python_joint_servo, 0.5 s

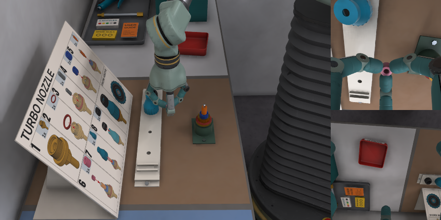R joints 109 1 -87 84 -110 116 136, 445 81 1057, 0 0 -100, 0 100 0, 142, tips 0 -82 147, 71 41 147, -71 41 147. L joints 99 -7 111 102 63 81 128, 429 461 853, 1 0 -100, -44 -90 -1, 11, tips 0 14 132, 12 -6 132, -11 -6 132. Torso joints 319. Base. Camera 79 1107 1526, 36 -64 -68, -89 -46 -4
right.servo_j([1.904, 0.016, -1.527, 1.471, -1.921, 2.025, 2.373])
right.gripper.move(0.142)
right.move_thumb(0.000, -0.082, 0.147)
right.move_index(0.071, 0.041, 0.147)
right.move_middle(-0.071, 0.041, 0.147)
left.servo_j([1.728, -0.126, 1.936, 1.787, 1.093, 1.421, 2.232])
left.gripper.move(0.011)
left.move_thumb(0.000, 0.014, 0.132)
left.move_index(0.012, -0.006, 0.132)
left.move_middle(-0.011, -0.006, 0.132)
torso.move(0.319)
base.move(0.000, 0.000, 0.000)

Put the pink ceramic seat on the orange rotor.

right.servo_j([1.900, 0.015, -1.529, 1.470, -1.923, 2.022, 2.374])
left.servo_j([1.874, -0.173, 1.933, 2.150, 1.095, 1.367, 1.968])
left.gripper.move(0.000)
left.move_thumb(0.000, 0.012, 0.131)
left.move_index(0.008, -0.004, 0.130)
left.move_middle(-0.008, -0.004, 0.130)
torso.move(0.321)
